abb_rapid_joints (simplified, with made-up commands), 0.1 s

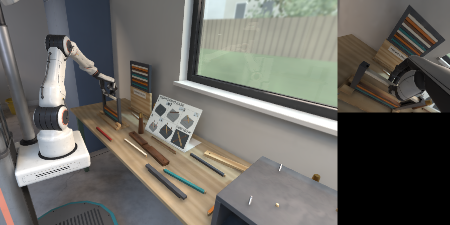R joints -62 25 91 -64 57 69, 478 542 994, 9 0 -100, 99 11 9, 8, tips 20 53 176, 34 81 177, 9 82 177, -15 61 79, -31 59 72. Torso joints 499. Base. Camera 71 -948 1461, 52 77 -38, 84 -54 5
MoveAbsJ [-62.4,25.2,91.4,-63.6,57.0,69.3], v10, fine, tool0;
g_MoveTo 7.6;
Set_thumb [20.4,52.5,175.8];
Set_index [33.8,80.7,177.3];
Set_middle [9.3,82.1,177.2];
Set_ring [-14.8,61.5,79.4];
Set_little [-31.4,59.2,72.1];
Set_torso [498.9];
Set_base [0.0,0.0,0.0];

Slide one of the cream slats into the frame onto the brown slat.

MoveAbsJ [-62.3,26.7,93.1,-65.1,54.4,73.4], v150, fine, tool0;
g_MoveTo 0.0;
Set_thumb [22.3,76.7,166.8];
Set_index [30.8,68.7,172.3];
Set_middle [8.2,69.3,171.2];
Set_ring [-15.1,61.9,79.0];
Set_little [-30.3,59.1,72.8];
Set_base [0.1,0.1,0.0];
